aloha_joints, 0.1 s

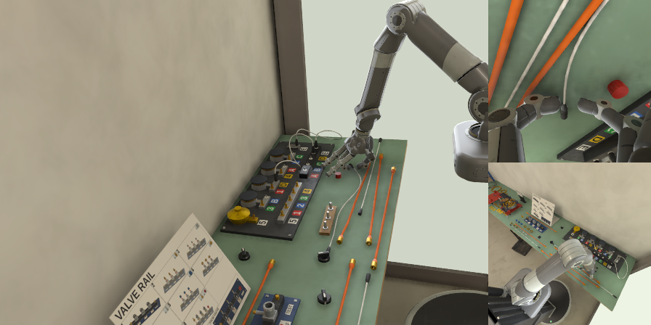R joints 30 47 1 117 -66 2 4, 524 -262 14, 23 -14 -96, 84 53 12, 24, tips 0 -26 158, 30 124 157, 0 22 160, -30 122 159. Torso joints 878. Base. Camera 272 1548 1019, 33 -82 -46, -94 -32 -12
[0.527, 0.824, 0.020, 2.035, -1.155, 0.029, 0.070, 0.16, 0.000, -0.026, 0.158, 0.030, 0.124, 0.157, 0.000, 0.022, 0.160, -0.030, 0.122, 0.159, 0.878, 0.000, 0.000, 0.000]

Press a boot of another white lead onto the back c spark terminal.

[0.515, 0.843, 0.005, 2.020, -1.149, 0.017, 0.074, 0.07, 0.000, -0.022, 0.156, 0.030, 0.122, 0.159, 0.000, 0.015, 0.157, -0.030, 0.123, 0.158, 0.878, 0.000, 0.000, 0.000]
